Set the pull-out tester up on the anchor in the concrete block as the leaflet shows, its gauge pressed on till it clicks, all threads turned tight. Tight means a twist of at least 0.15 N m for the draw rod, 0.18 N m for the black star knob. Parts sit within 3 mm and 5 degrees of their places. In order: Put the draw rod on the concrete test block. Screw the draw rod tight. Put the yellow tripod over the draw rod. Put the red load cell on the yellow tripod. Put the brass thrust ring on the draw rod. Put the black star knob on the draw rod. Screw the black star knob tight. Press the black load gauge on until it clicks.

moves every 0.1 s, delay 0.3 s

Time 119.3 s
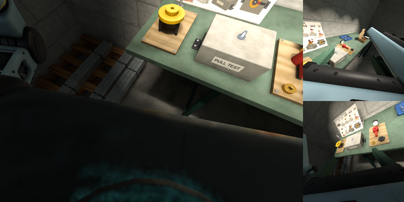C569 R588510230498543590592536485110e616551149 L495494303599517499501491400110e410555309 E511569

hold
R500498500 L500498499
R500493499e494493494 L499492498e493490497
R500487499e490487490 L499485498e488481495
R499481499501500500500e492481490 L498479498e488475494
R500476499e494475491 L499476499501499500500e491472495
R500500500500500500500e499500500 L500500500500500500500e499500498
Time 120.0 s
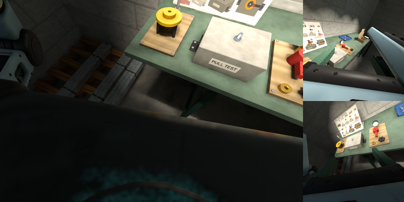C569 R588510231497542591592536486110e616552149 L495494303599517500501490400110e408555308 E510569

Re502513504 Le504514502
hold
hold
hold
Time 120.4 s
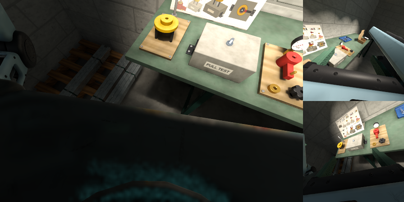C569 R588511233496542590592536488110e615551150 L494496304599517501503490401110e404553306 E509569

hold
B503498494
B511492480
B520483463
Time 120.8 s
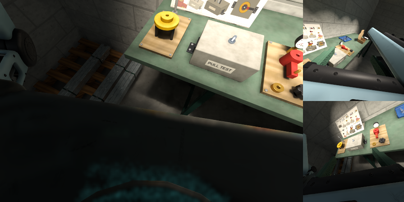C569 R588510233496542591592536488110e615552150 L494494303599517501502491400110e405553307 E510569

B528476449
L505501503 B533473441
B532473441
B528476447
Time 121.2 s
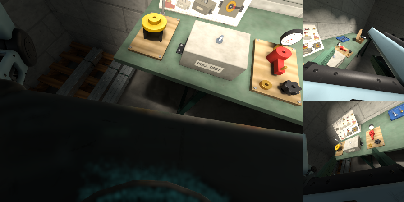C569 R588509233496542591593536488110e615552151 L494494303599517501503491400110e402553304 E510569

B522482459
B512491477
hold
hold
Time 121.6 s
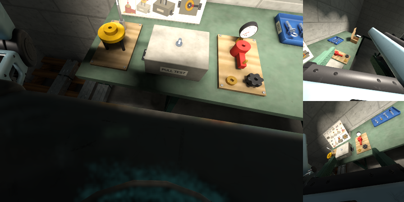C569 R588510233495542591592536488110e615552150 L494494303599517501503490401110e402553304 E509569

hold
hold
R502501502
hold
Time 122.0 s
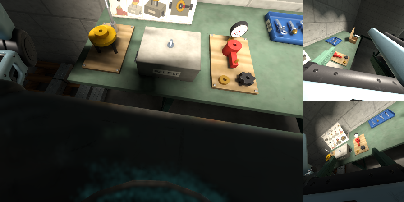C569 R588509233496542591592536488110e616552150 L494494303599517501503491400110e406553307 E509569

hold
hold
hold
E500499
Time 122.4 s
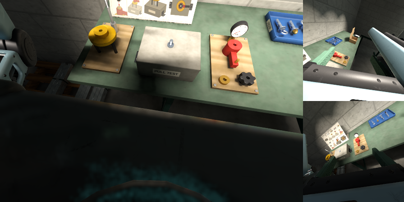C569 R588510233496542591592536488110e615552150 L494494303599517501503491400110e405553307 E509569

E500484
E500456
E500422
E500394
E498384
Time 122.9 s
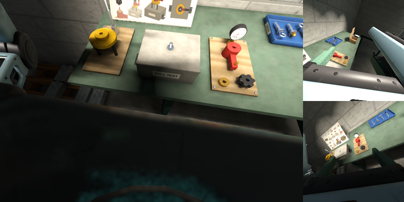C565 R588511232496542591592536488110e615553149 L494495302599517501503491400110e405554306 E509565

E469419
E455458
E461486
hold
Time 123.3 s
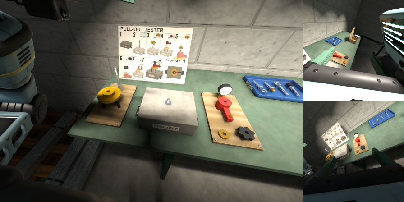C542 R588518227494542591593536489110e617560145 L493503297599517503504491401110e404562299 E509542

hold
hold
hold
hold
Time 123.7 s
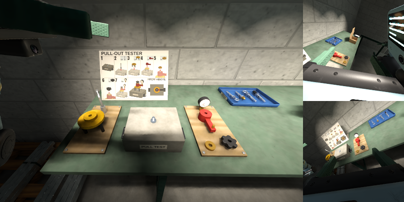C537 R587520240481542589593536503110e628562163 L483505294597517518519491402110e395564283 E500537

hold
L500499500
R500496499e497496495 L500495499e496493498
R500489499e494489491 L500488499e493485495
R500482499501500500500e495481490 L500481498501500500500e493478493
R500476499e494475489 L500476498e494472493
R500472498e488468480 L500472499e495469494
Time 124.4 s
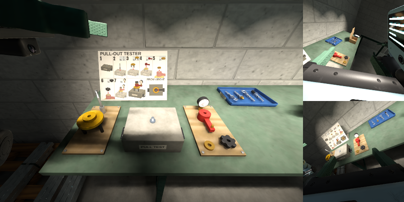C537 R587520240480542589593536504110e628562162 L483504294597517518520490402110e394563282 E500537

R500471496501500500500e487470479 L500472499e496470494
R500471492503500500500e493479487 L499474499501500500500e497473493
R501473490505500500500e498486494 L500478499e497476492
R501472489506500500500e499488495 L501478499e497476491
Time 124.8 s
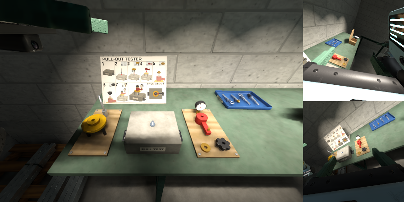C537 R587519243480541589593536504110e624560159 L483503296597517518520491402110e391560283 E500537

R500469486506500500500e500487495 L500477500e497474491
R500471485506500500500e500488495 L499479500e497477490
R500472483506500500500e500491495 L499481500e497478489
R500472481507500500500e500492495 L500482501e497478488
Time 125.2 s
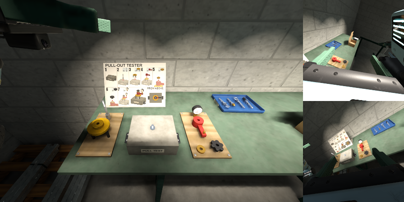C537 R587518244480535591593536506110e622564160 L483504300597517518519492402110e390560284 E500537

R500476483506500500500e500494495 L501487503e497482486
R500486490504500500500e500496496 L500495504499500500500e497489486
L500502505498500500500e497497492
Le499501498
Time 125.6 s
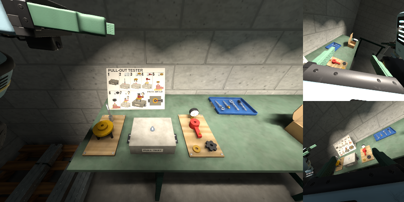C537 R587516243480526595593535510110e622570165 L483506307597517518519492402110e389561286 E500537

L500501501
R500498498
hold
B503500500
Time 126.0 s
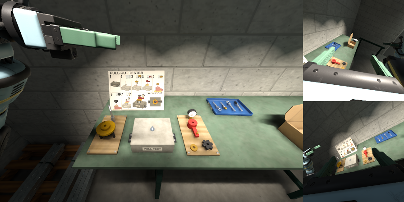C537 R587518245480523595593535511110e622575168 L483511314597517517519490402110e388564287 E500537

B513498500
L500499501 B526496499
B532495499
B527496499
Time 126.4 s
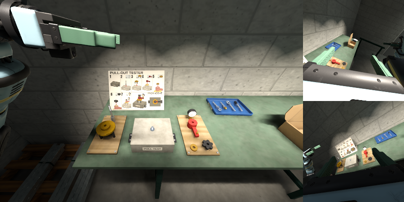C537 R587518245480523595593535511110e622575169 L483511314597517518519491402110e388564288 E500537

hold
hold
hold
hold
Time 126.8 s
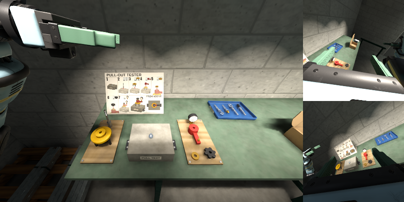C538 R587518245480523595593535511110e622574166 L483511314597517518519490402110e388564285 E500537

hold
hold
hold
hold
